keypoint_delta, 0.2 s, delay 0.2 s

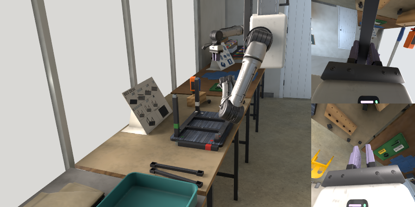R 424 408 2152, 0 100 0, -46 0 89, 16. L 456 535 1807, 38 44 81, -91 0 42, 24. Base. Camera 754, -2 32 95, 100 8 0

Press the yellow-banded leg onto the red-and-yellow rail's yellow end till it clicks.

R500500500 L500520500522501490478501511
